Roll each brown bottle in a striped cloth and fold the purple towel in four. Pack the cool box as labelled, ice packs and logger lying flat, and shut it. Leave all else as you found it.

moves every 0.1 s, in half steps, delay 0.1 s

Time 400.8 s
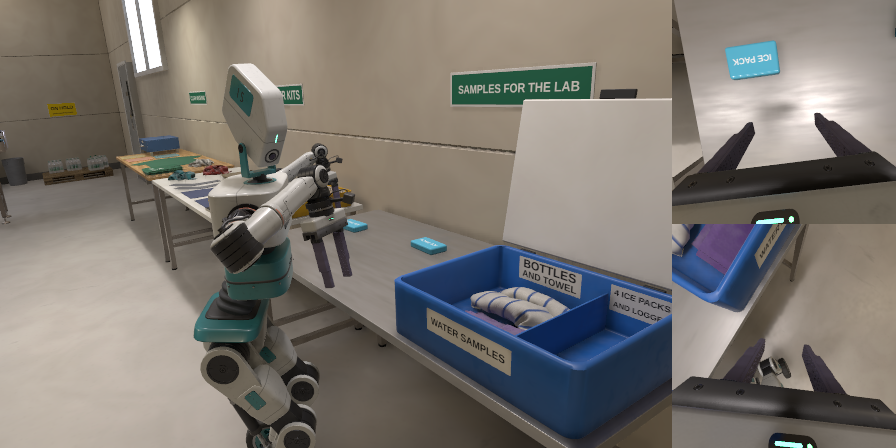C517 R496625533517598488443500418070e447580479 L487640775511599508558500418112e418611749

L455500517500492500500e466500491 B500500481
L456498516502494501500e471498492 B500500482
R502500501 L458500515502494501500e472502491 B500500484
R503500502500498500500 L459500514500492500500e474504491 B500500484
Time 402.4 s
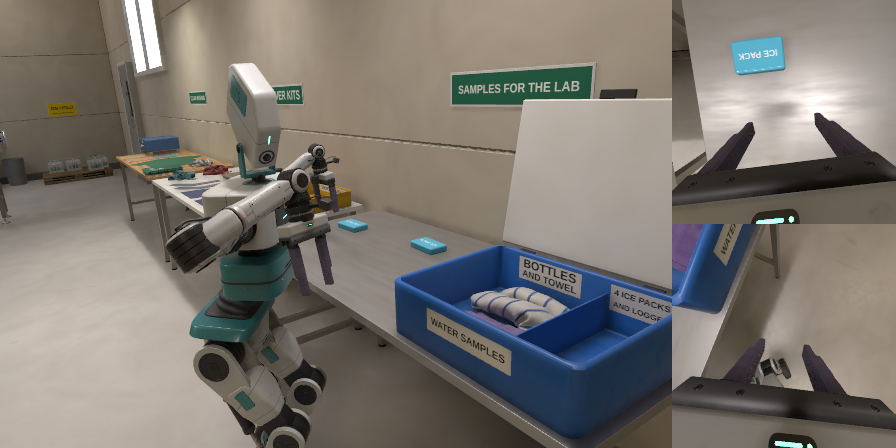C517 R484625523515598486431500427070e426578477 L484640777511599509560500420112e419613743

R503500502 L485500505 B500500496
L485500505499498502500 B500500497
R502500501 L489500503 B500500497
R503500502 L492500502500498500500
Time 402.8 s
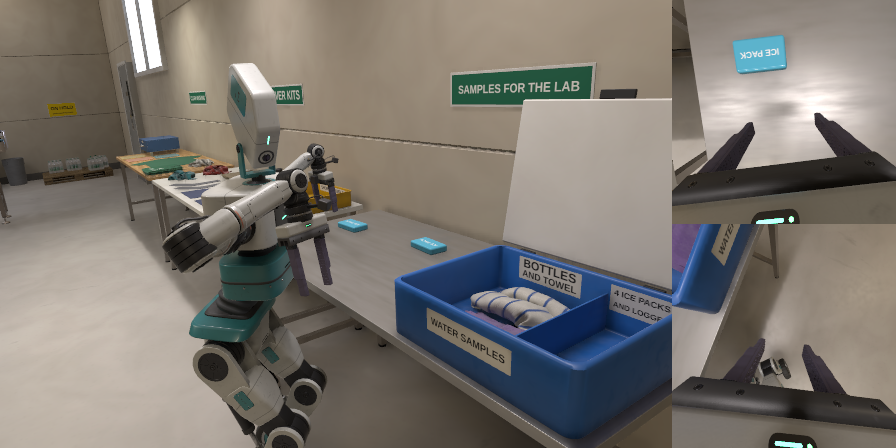C517 R483625522515598486431500428070e425578477 L483640777511599508560500420112e419614742

L495500501
R502500504500498500500 L496500502
L496500502
hold
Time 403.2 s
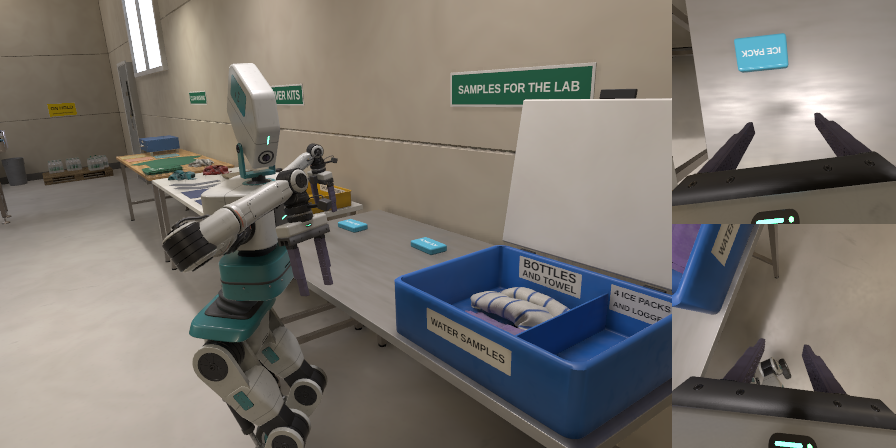C517 R483625523515598486431500427070e425577477 L482640777511599508561500421112e418614742

hold
hold
E506500
E523502
E549504
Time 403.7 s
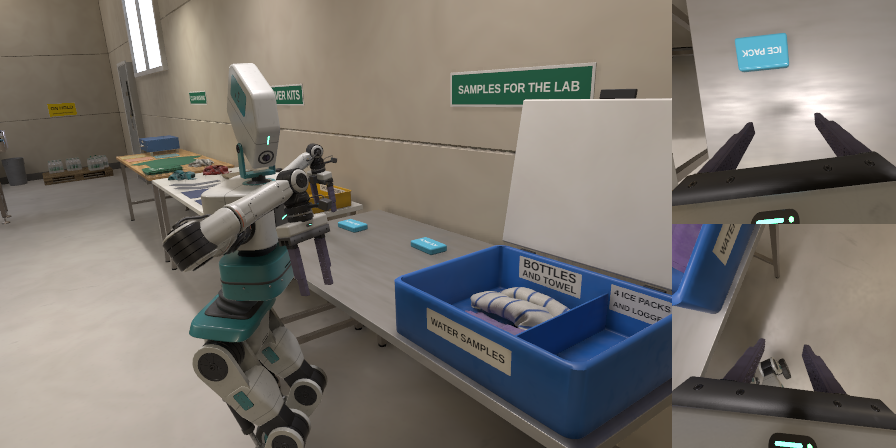C517 R484625523515598486431500427070e425577477 L481640778511599508561500421112e418614742

E578507
E606510
E630512
E648514
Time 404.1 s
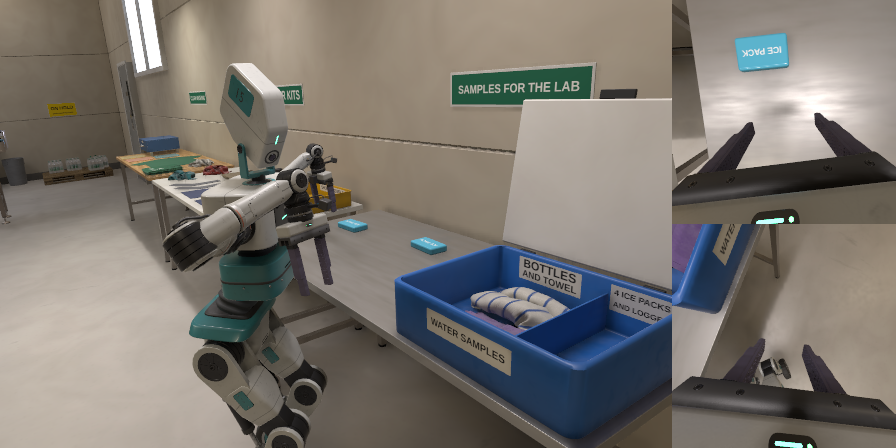C517 R484625523515598486431500427070e425577477 L481640778511599508561500421112e418614742

E661515
E667516
E667515
E659515
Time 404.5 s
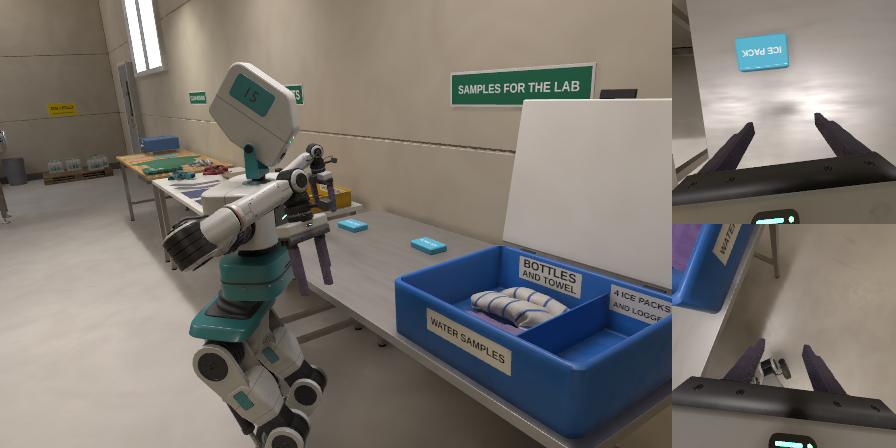C517 R484625523515598486431500427070e425577477 L482640778511599508561500421112e418614742

E646513
E626512
E602509
E573507
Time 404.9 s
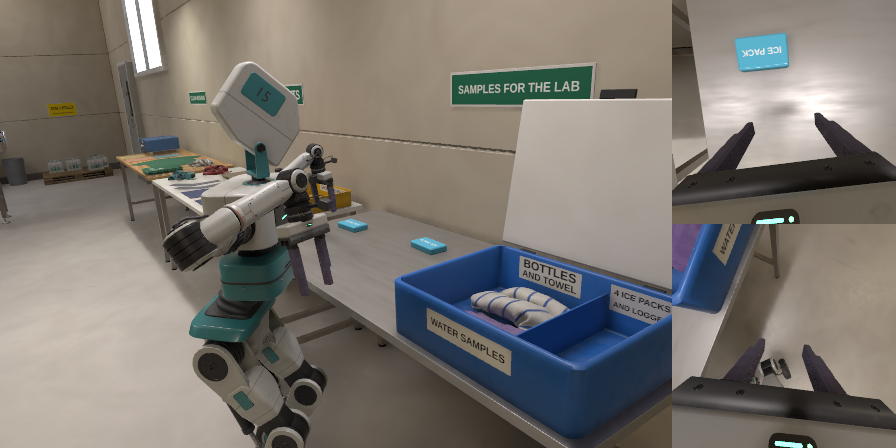C517 R484625523515598486431500427070e425577477 L482640778511599508561500421112e418614742

E542504
hold
hold
hold
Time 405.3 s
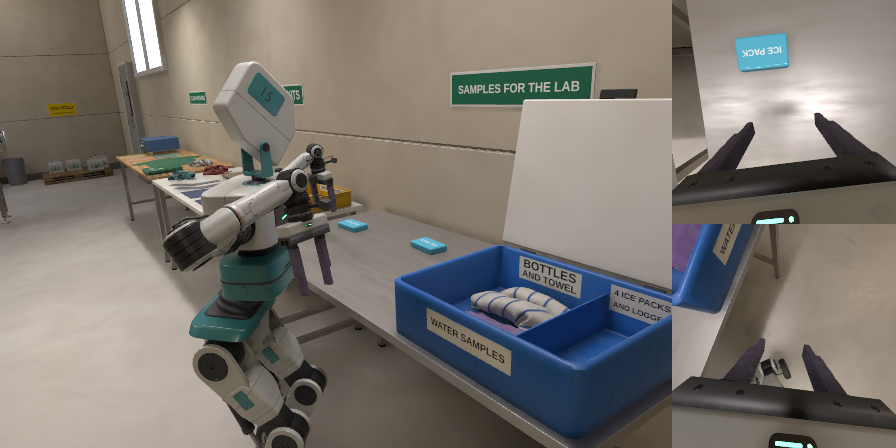C517 R484625523515598486431500427070e425577477 L482640778511599508561500421112e418614742

hold
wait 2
L505502506501492499500
L514504512501484499500e500488503
L521506516503476497500e500478506
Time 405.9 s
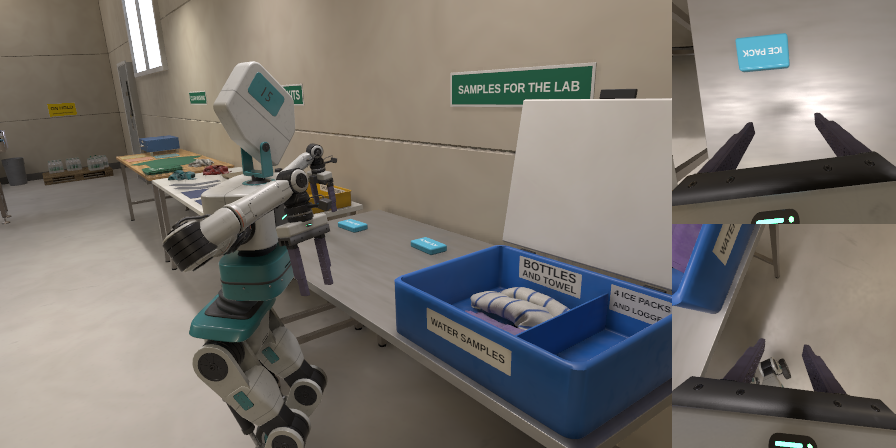C517 R484625523515598486431500427070e425577477 L482640778511599509563500422112e418614742

L526508522504468496500e501474507
L529508525504464496500e505470509
L529508525504464496500e508468509
L527508524504466496500e511468509
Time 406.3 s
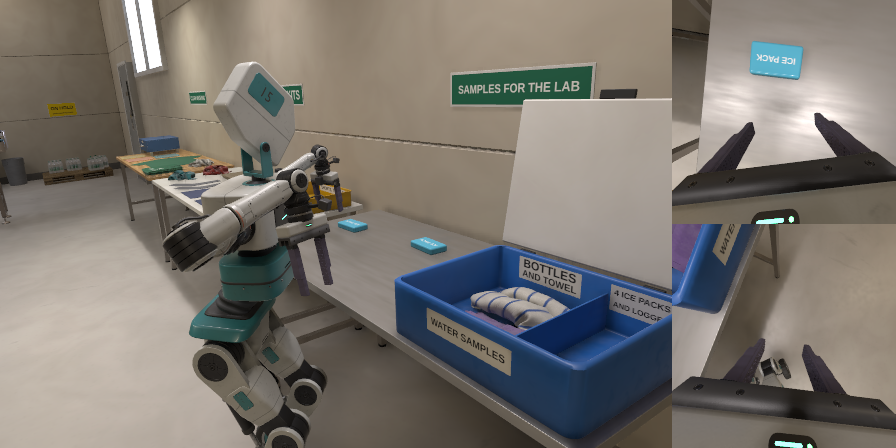C517 R483625523515598486431500427070e425578477 L487642782511598514579500438112e419608743

L527508524506466497500e512474508
L527508524507464496500e515476508
L527510524507466496500e522480509
L526510525506466497500
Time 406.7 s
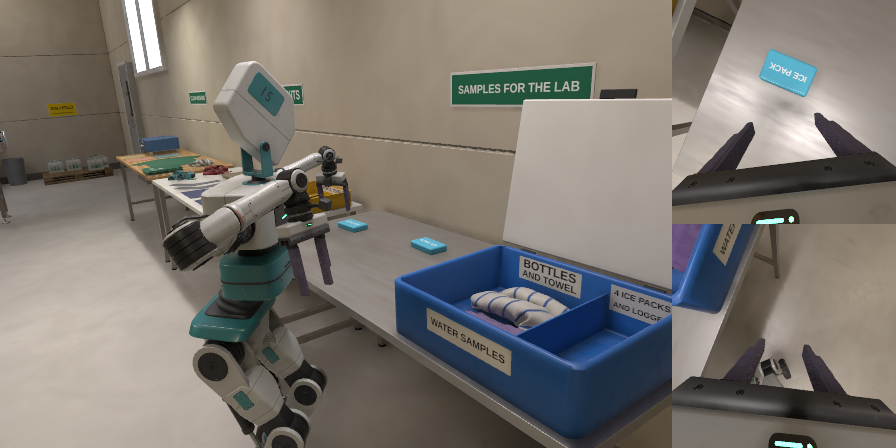C517 R484625523515598486431500427070e425577477 L493644788508598520592500461112e422602745

L526508525506464497500
L526510525507464499500
L524512524506466500500
L524516524506466500500
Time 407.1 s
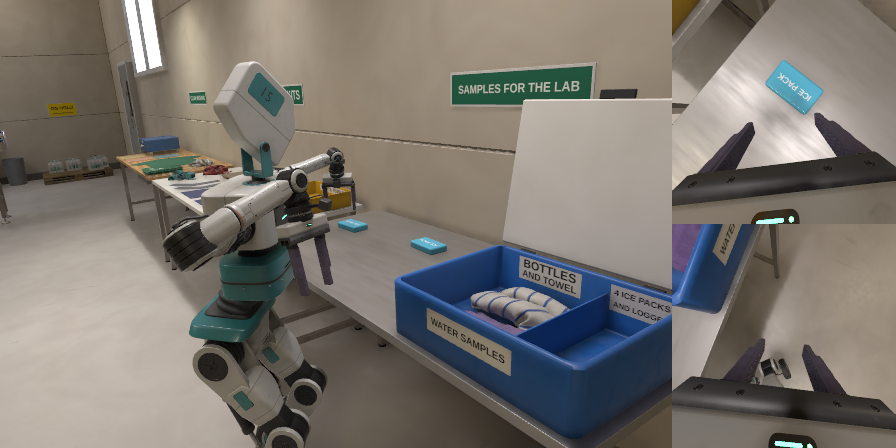C517 R484625523515598486431500427070e425577477 L499646793503596526599500488112e430599747

L523518525504466499500
L523520525504464499500
L522522524506464500500
L522524524504466502500
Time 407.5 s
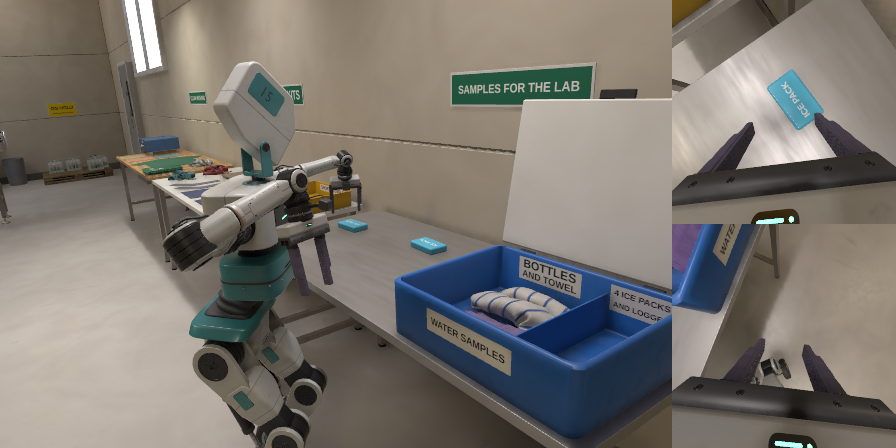C517 R484625523515598486431500427070e425577477 L505651799495596529598500518112e442597749

L522524524504466502500
L523524525504464502500
L522524524504466502500
L518518519503472500500
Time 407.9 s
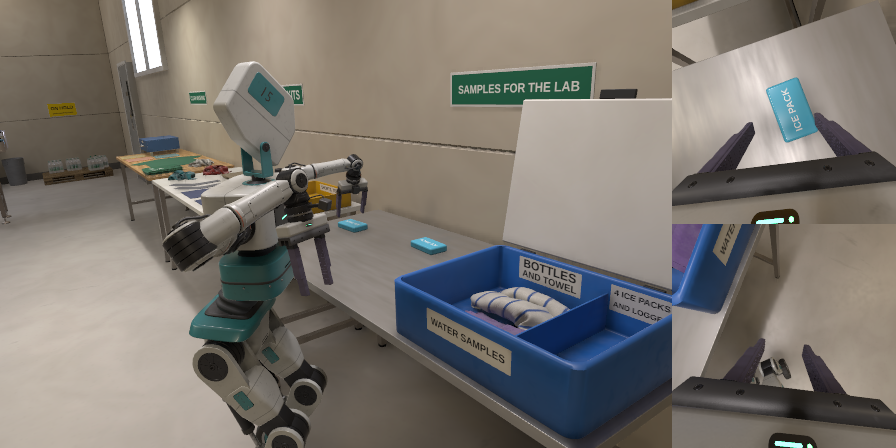C517 R484625523515598486431500427070e425577477 L509655804486595529591501541112e452595749

L512512513503480500500
L508508509503488500500
L505506506503494500500
hold
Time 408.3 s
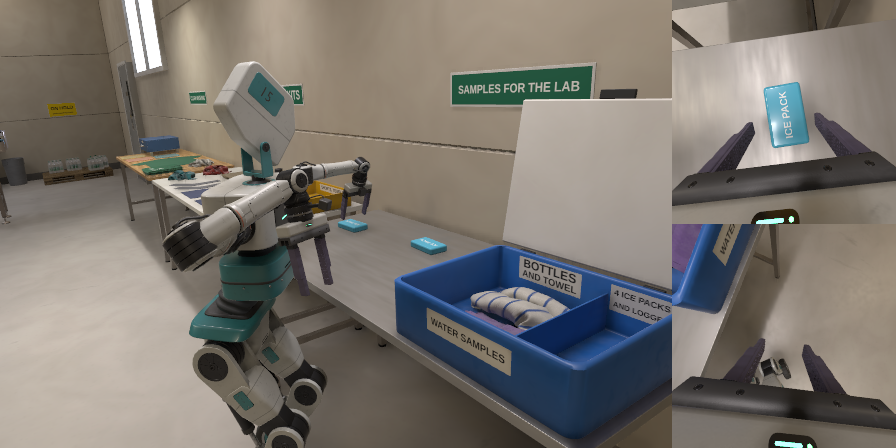C517 R484625523515598486431500427070e425577477 L512659807481594528583500555112e461595748

L500500500500498500500
hold
hold
L498510504
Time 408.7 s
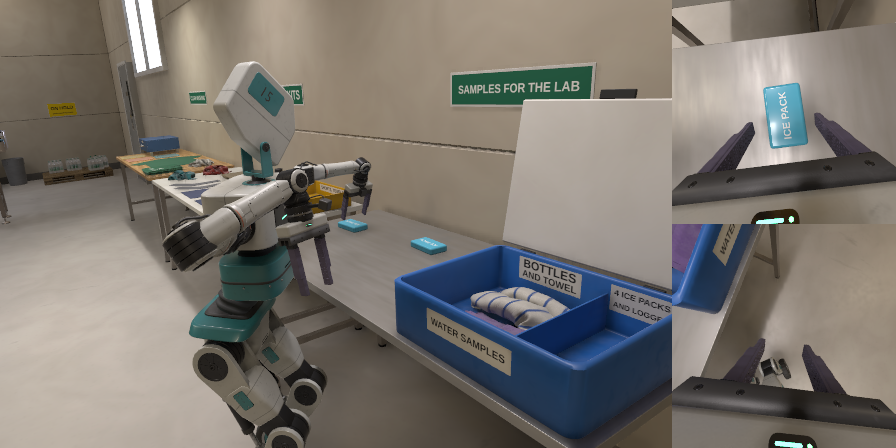C517 R484625523515598486431500427070e425577477 L512659807481594528582500557112e462595747

L495522507
L493532510
L492540512
L492540512
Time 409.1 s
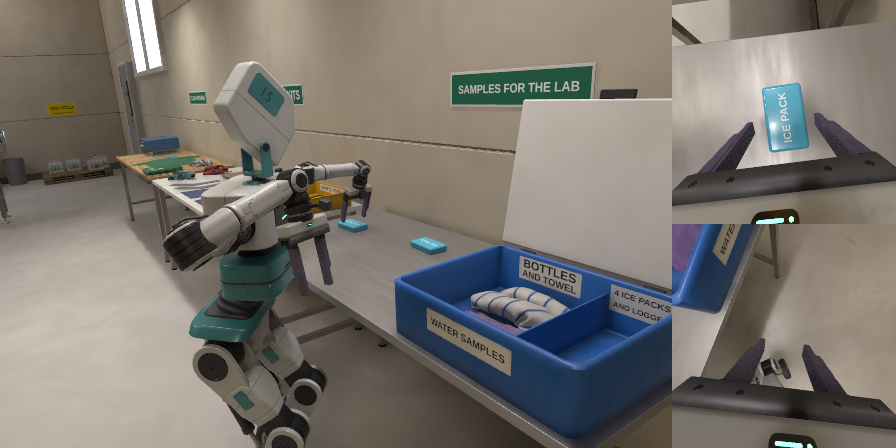C517 R484625523515598486431500427070e425577477 L511663809481594528582500557112e463595747

L493536510
L494528508
L495520507
L498512504
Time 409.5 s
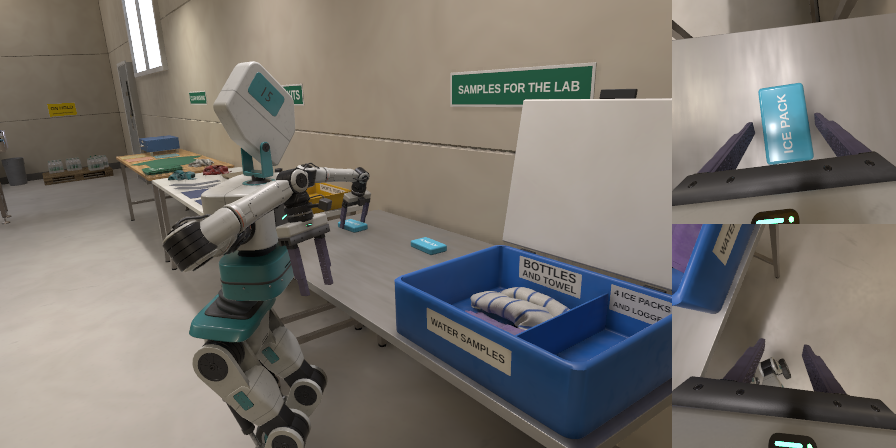C517 R484625523515598486431500427070e425577477 L510672811480594528582500557112e464596747

L500506500
L500502500
hold
hold
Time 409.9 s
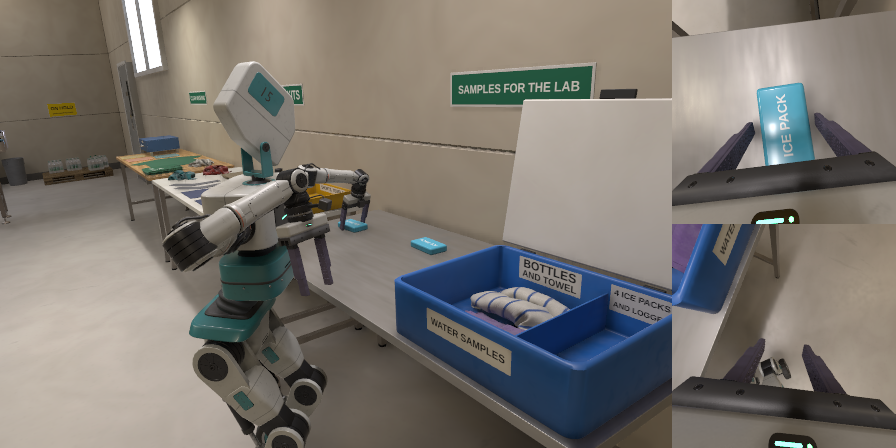C517 R484625523515598486431500427070e425577477 L510673811481594528582500557112e465596747

hold
L500500500500498500492
hold
L500500500500500500500
hold
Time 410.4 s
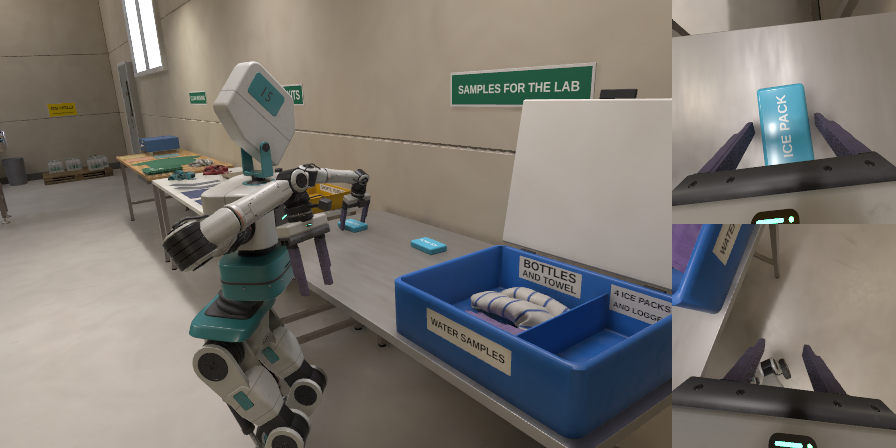C517 R484625523515598486431500427070e425577477 L510673811480594528582500557112e465596747

L500500500500500500492
hold
L500500500500500500492
hold
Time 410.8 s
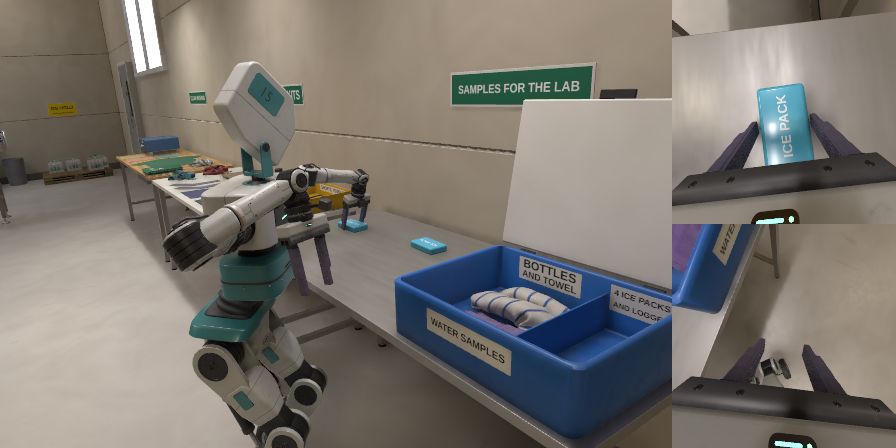C517 R484625523515598486431500427070e425577477 L510673811480594528582500557096e465596747

L500500500500500500492
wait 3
L500500500500500500492
hold
hold
L502486496500502500500
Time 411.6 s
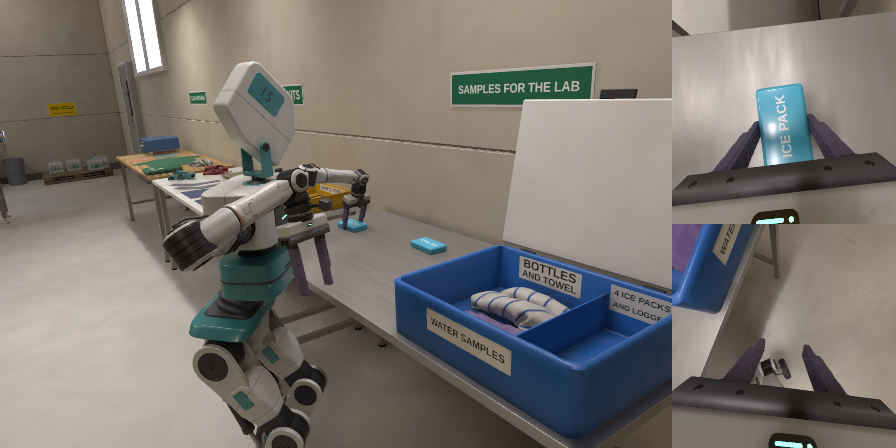C517 R484625523515598486431500427070e425577477 L510673811481594528582500557085e465596747

L503472489500504500500
L507454480500508500500
L513442472500514500500
L519442461500518500500
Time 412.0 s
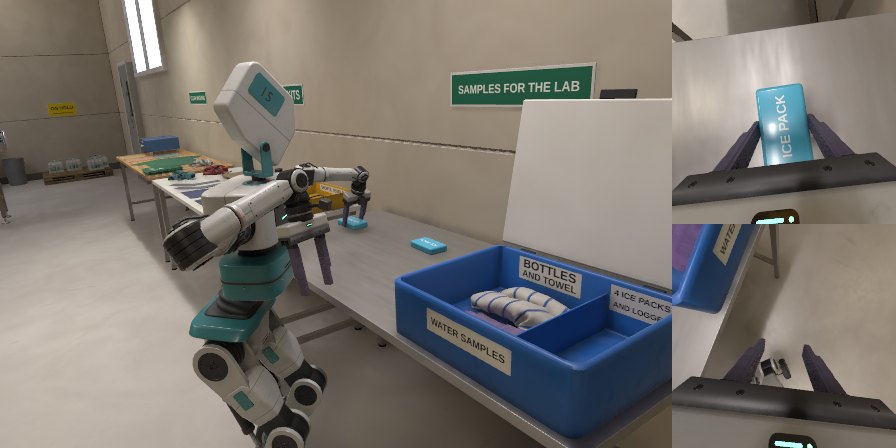C517 R484625523515598486431500427070e425577477 L511666808482594529585500553085e460595748

L522448450500522500500e471504504
Re501504499 L525454442500528500500e473508503
L530456435500532500500
L534460428499534501500
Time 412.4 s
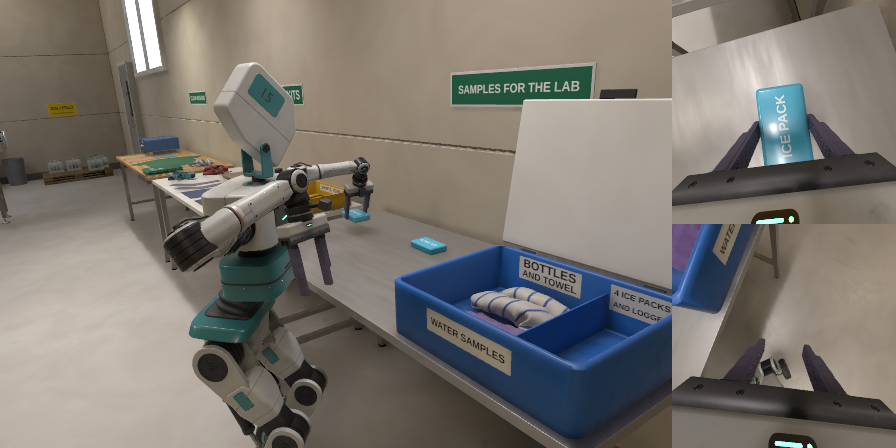C517 R484625523515598486431500427070e426578477 L515656799487594532592500539085e454596749

L533462424499536501500
L534462422497536500500
L534462422499536499500
L536462424500538500500
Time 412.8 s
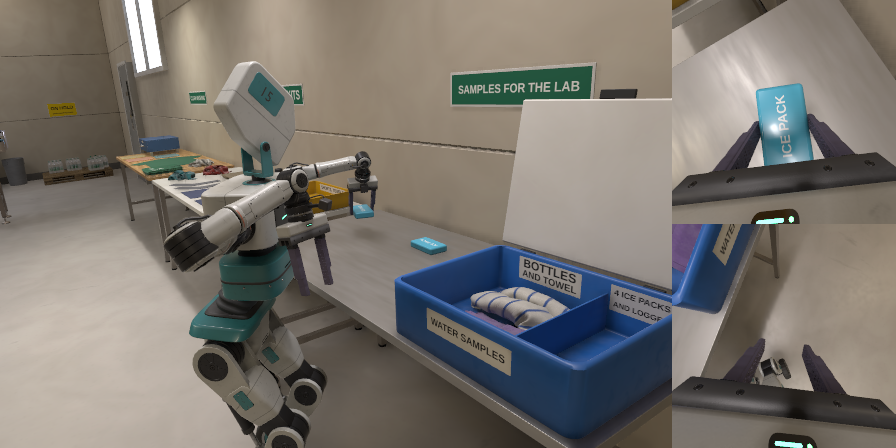C517 R484625523515598486431500427070e426578477 L522648783496594534599500513085e452596749

L536462424500538500500
L534464422499536501500
L534466422499536501500
L536468424500538500500
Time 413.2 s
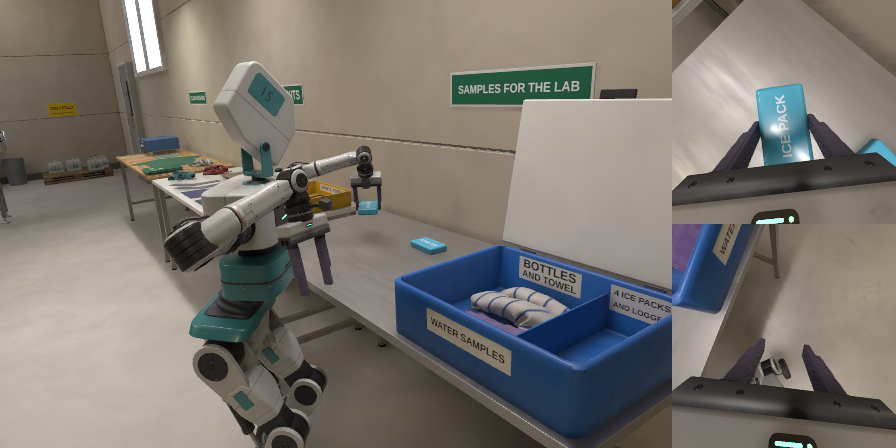C517 R484625523515598486431500427070e426578477 L530640766505594534599500485085e453595749

L534470425500538500500
L533474426500536500500
L533478429499536499500
L531480428499538501500
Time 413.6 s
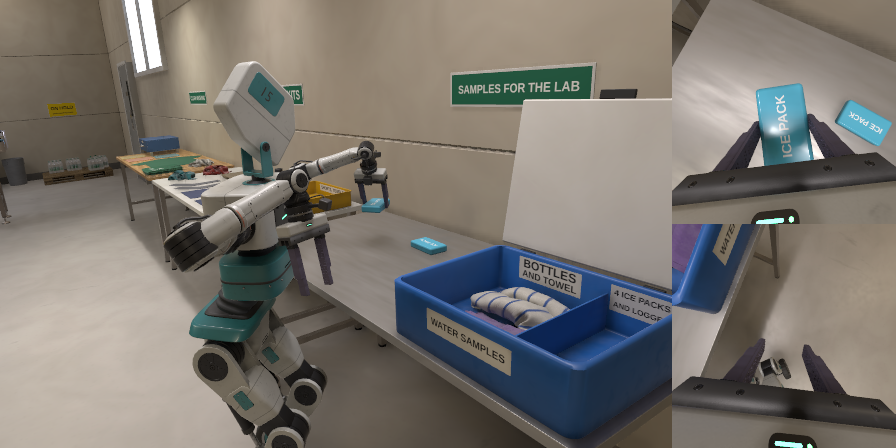C517 R484625523515598486431500427070e426578477 L537633749515594532590500457085e459594748

L531478428500538500500
L533478429500536500500
L533480429499536499500
L531480428499536499500
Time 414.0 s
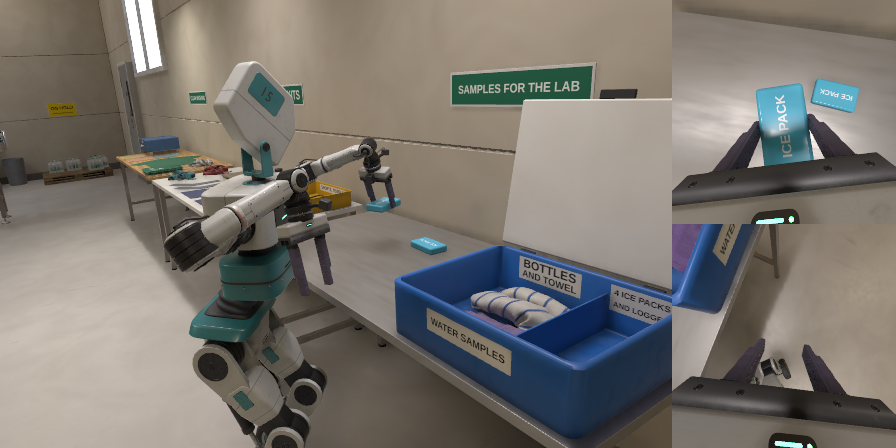C517 R484625523515598486431500427070e426578477 L544629734523594526575500434085e466592747

L531480428500538500500
L531480428500538500500
L531480428500536500500e536482483
L529480428500536500500
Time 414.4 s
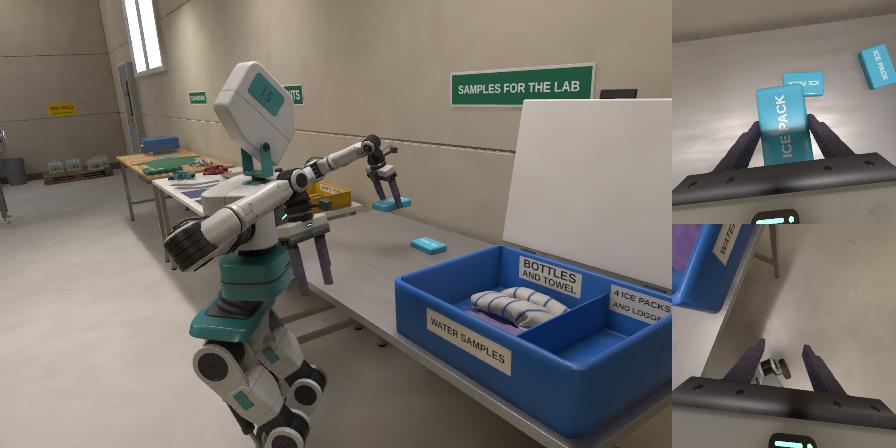C517 R484625523515598486431500427070e426578477 L551625718529594518553500415085e474591744

L529478428499536499500
L530484426499538499500
L530486426500538500500
L529486425500536500500
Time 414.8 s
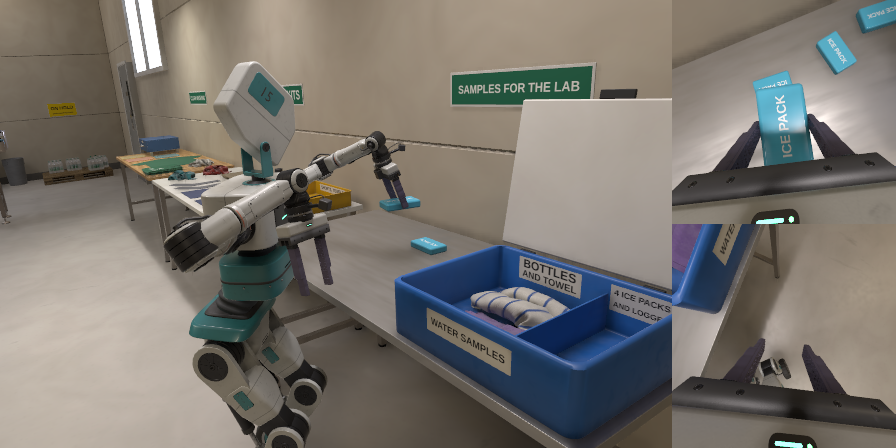C517 R484625523515598486431500427070e426578477 L558621702533594509527500404085e482587740

L527488423500536500500
L529490422499538499500
L529492422499538499500
L526492422500536500500
